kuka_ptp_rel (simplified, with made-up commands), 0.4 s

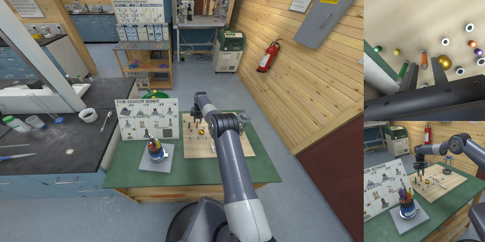R joints -39 76 28 0 76 20, 574 423 88, -1 -1 -100, 34 -94 1, 30. Torso joints 551. Base. Head 33 49. Camera 8 198 774, 56 36 -75, 54 -84 0

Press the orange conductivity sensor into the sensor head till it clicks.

PTP_REL {A1 -0.02, A2 0.90, A3 -0.09, A4 0.00, A5 -0.82, A6 0.02}
